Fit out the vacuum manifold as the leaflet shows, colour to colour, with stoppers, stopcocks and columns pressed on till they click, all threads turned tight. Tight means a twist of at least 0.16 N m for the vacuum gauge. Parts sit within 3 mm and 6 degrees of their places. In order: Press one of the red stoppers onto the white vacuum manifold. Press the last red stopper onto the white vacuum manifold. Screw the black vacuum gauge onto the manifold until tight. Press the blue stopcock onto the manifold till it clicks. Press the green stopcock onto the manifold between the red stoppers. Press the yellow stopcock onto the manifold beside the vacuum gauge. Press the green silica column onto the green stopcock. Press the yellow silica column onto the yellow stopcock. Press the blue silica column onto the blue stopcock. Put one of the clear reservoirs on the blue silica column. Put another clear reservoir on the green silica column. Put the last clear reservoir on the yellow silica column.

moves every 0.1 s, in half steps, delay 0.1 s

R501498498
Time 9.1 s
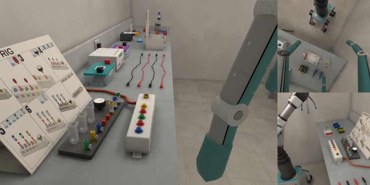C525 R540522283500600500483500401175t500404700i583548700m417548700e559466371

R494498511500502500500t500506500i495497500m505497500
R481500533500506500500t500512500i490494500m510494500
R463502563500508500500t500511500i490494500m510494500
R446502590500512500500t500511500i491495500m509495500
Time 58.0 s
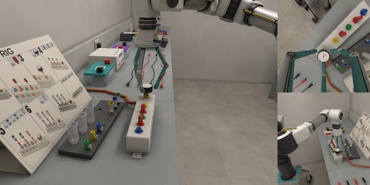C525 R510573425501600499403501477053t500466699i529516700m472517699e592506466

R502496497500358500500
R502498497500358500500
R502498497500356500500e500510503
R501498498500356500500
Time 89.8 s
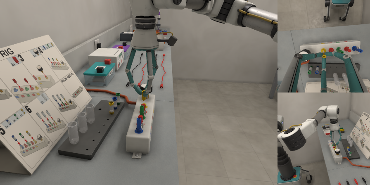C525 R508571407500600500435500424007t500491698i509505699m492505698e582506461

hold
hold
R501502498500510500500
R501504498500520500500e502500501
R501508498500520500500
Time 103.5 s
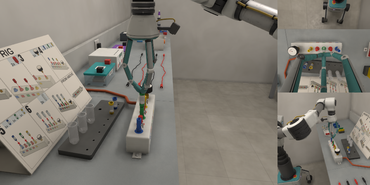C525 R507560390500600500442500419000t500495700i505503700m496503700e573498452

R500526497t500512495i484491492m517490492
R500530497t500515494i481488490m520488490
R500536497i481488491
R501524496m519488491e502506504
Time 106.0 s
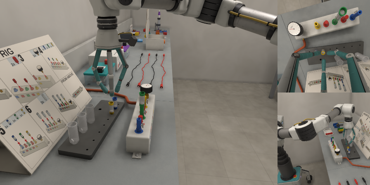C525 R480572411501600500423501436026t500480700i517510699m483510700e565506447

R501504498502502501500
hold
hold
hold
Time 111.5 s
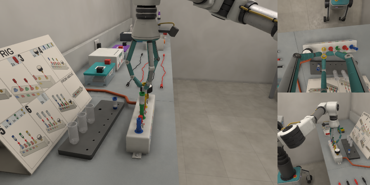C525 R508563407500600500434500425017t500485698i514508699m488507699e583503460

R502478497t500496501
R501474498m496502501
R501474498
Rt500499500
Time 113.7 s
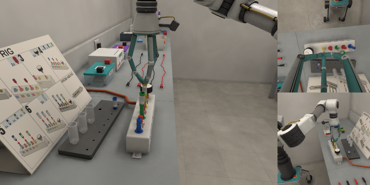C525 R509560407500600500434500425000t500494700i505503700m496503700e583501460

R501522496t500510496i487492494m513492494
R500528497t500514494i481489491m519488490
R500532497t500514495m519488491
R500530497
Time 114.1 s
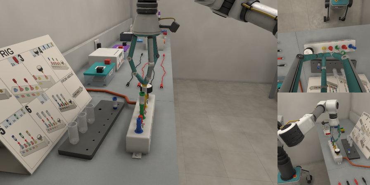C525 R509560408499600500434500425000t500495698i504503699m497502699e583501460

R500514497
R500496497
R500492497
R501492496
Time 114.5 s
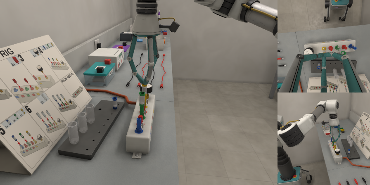C525 R509560408500600500434500425000t500495698i505502699m497502700e583501460

hold
Rt500512496i484491493m517490492
Rt500513495i482490492m518489491
Rt500514495m519489491
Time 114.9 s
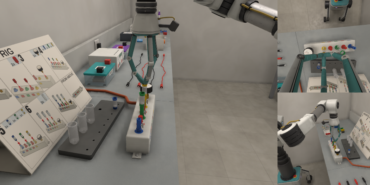C525 R508560407500600500434500425000t500495699i505503699m496503700e583501460

R501496498t500513495
R490490503t500507497i489494494m511493494
R477484510t500494499i502501498m497501498
R450486521t500486501i511507500m488507500
R424494534t500487501i512507501m487507500
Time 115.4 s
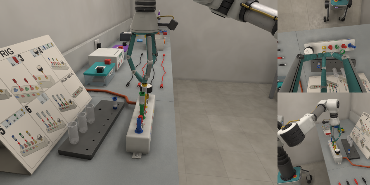C525 R507559408500600500434500425000t500494698i505503699m496503699e582501459

R404512546t500492501e448510466
R396532550e445516464
R403554548502498501500e449524467
R416570541
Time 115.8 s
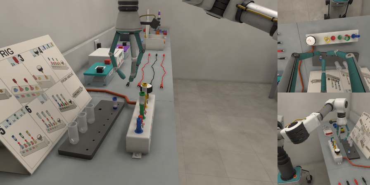C525 R494560414501600499434500425026t500481699i517510699m483509699e575501455

R442576528
R466568517
R485544506
R496524502
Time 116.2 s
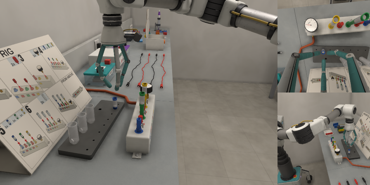C525 R482571420500600500435500424026t500480699i517510699m483510699e569506451

hold
hold
R502498497
hold
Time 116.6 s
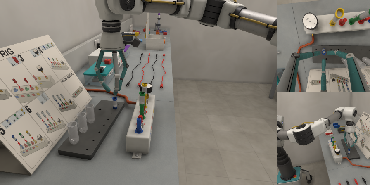C525 R481575421500600500435500424026t500480699i517510699m483510699e569508451

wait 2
R501514498
R503530500
R503544500
R503544500
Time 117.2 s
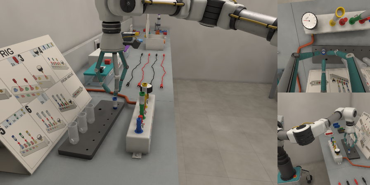C525 R481576421500600500435500424026t500480699i517510699m483510699e569509452

R501536498
R501526498
R501514498e498504499
hold
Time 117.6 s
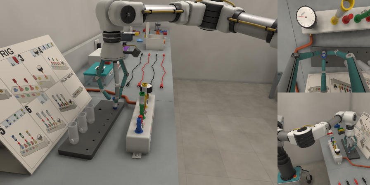C525 R482583421500600500435500424026t500480699i517510699m483510699e569512452

R502500497
hold
hold
hold
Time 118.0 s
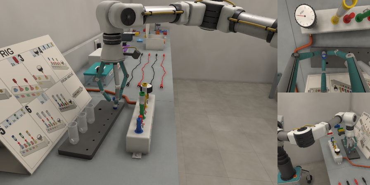C525 R482584421500600500435500424026t500480699i517510699m483510699e569512452

R501496498t500503500i498499500m502499500
R501494498t500505500i496498500m504498500
R501492498t500505500i496498500
R502488497t500505500i496498500m503498500
R502476497t500503500i497498500m503498500
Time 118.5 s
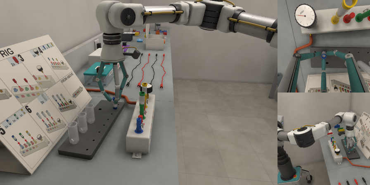C525 R481584421500600500435500424018t500485699i514508699m486508699e569512452

R505458491t500502499i497498499
R513432474t500507497i491494496m509495497
R522414453t500512496i484491494m515492494
R536408426t500512496i483491493m516491493e500456487
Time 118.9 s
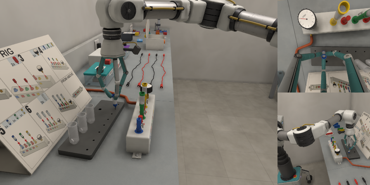C525 R482579420500600500435500424012t500489699i511506699m488506699e569510452

R547412402m516491493
R555426386
R561438375
R564452369e489466476
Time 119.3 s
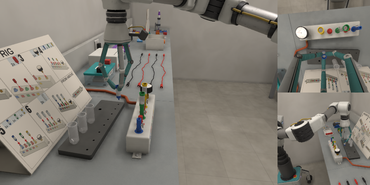C525 R488565407499600500435500424010t500490698i510506699m489506699e570503450

R563462366e484466469
R565476367e481470467
R563488373
R551504397
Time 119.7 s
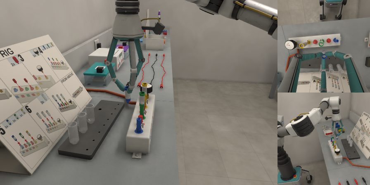C525 R498559386499600501435500424010t500490698i510506699m489506699e567497445

R537514425
R523512455
R513508477
hold
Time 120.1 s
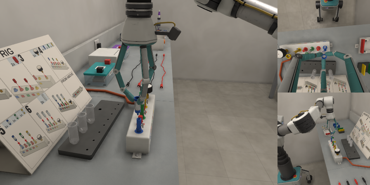C525 R505560372499600500435500424010t500490698i510506699m489506699e564495441

hold
hold
R502502497
R504506495
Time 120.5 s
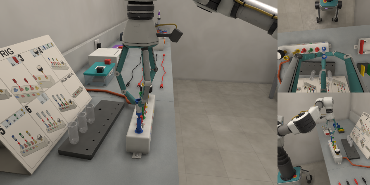C525 R505561372500600500435500424010t500490698i510506699m489506699e564495441

R504510495
R502512497
R502510497
Ri483492493m517492493
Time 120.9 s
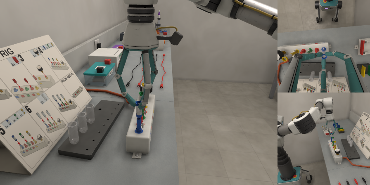C525 R505563371500600500435500424010t500490698i510506699m489506699e564496442

hold
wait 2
R501500498t500505498i492496497m509496497
Rt500499500i500500501m500500501
R502500501i501500500m499500500
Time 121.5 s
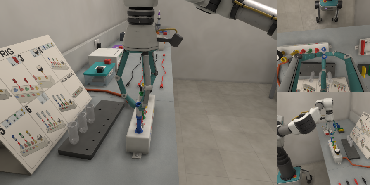C525 R505563371500600500435500424011t500489698i511506699m489506699e564497442

R503498500t500499500i501501500m499501500
R501496498t500498500i501501499m499501499
R500492497t500497500i502501500m498501500
R500484497t500494500i504502500m496502500
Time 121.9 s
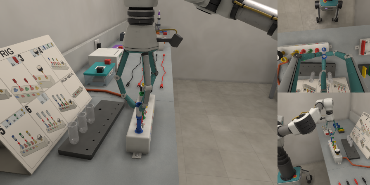C525 R505563372500600500435500424016t500487698i513507699m487508699e564497442

R500478497i504502500
R501474498t500496501
R502476497
R502482497
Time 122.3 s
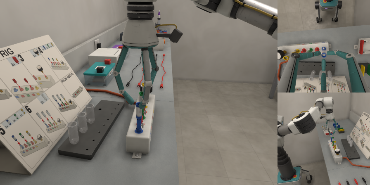C525 R505560372500600500435500424026t500481699i517510699m483509699e564496442

hold
hold
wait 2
Rt500505500i497498500m504498500
hold
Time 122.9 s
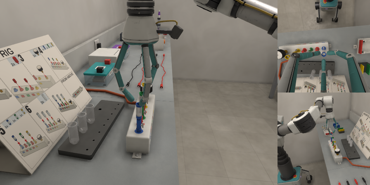C525 R505559371500600500435500424026t500480699i517510699m483509699e564495441

Rt500505500i497498500
Rt500505500i496498500m503498500
Rt500505500m503498500
Rt500505500i497498500m503498500
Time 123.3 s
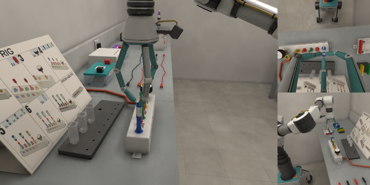C525 R505559371500600500435500424013t500488699i512507699m488507699e564495441

Rt500505500i497498500m503498500
Rt500505500i497498500m503498500
Rt500505500i497498500m503498500
Ri496498500m503498500
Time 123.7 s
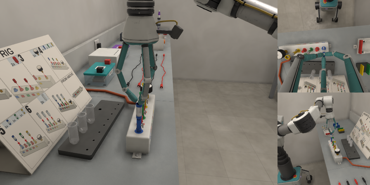C525 R505559371500600500435500424004t500494699i509505699m491505699e564495441

R501500498m504498500
R501506498i496498500m504498500
R501512498i495497500m505498500e502502504
R501516498t500505498i496497498m504498498e502504504
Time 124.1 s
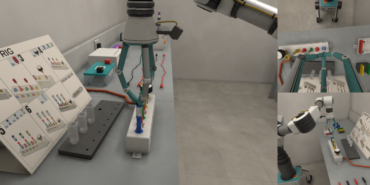C525 R505560372500600500435500424000t500495700i506504700m494504700e564495441

R502520497t500509497i492495496m509495496
R502526497t500513495i485491493m515491493
R501530498t500516494i482489492m518490492
R501534498
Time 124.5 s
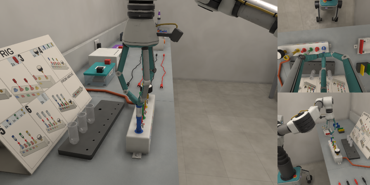C525 R505560371499600500435499424000t500497700i505503699m495503698e564495441

R504524498t500515494i483490492
R504504498
R504492498
R504492498
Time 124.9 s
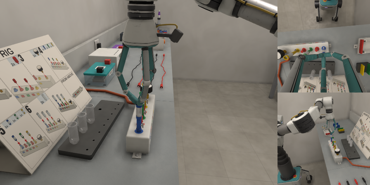C525 R505561371499600500435499424000t500497699i504503699m495502698e564495441

hold
hold
hold
hold
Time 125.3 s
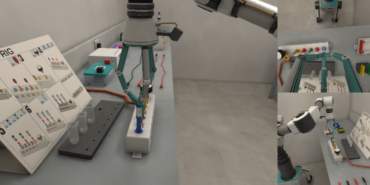C525 R505560372500600500435500424000t500497699i504503699m495503698e564495441

hold
R492488497t500512495i486491494m514491494
R480482497500502500500t500499498i498498497m502498498
R451486497t500485500i511506500m489506500
R424500496t500480501i516508501m485509501
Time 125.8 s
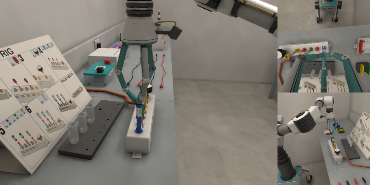C525 R504559372500600500435500424000t500496699i505503699m495503699e564495441

R398520496i514508502e450518444
R384534495t500494500e443524434
R377544494m498501500e441530427
R374550494
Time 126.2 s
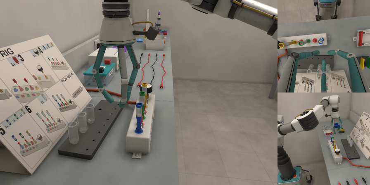C525 R490561371501600500434500425034t500476700i520512700m480512699e557496433

R376554495
R381556495
R398548496
R421538496
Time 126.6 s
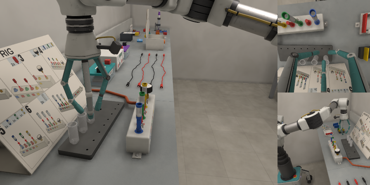C525 R470569371501600500434500425034t500476700i520512700m480512699e547503420

R453524498
hold
hold
R500498497
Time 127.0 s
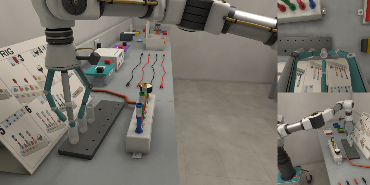C525 R459574370501600500434500425034t500476700i520512700m480512699e543507411

hold
hold
R502510497
R502522497e495512496
R501530498e495514496
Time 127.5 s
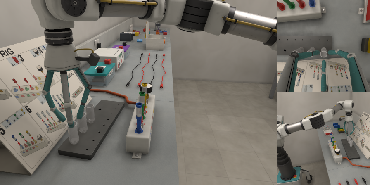C525 R459575370500600500434500425034t500476700i520512700m480512699e543508411

R501532498
R502526497
R504520498
hold
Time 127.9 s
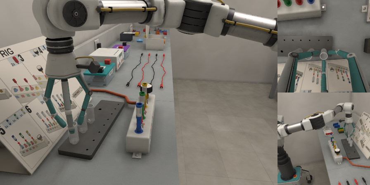C525 R459580370500600500434500425034t500476700i520512700m480512699e543510411

R501504498
hold
hold
hold
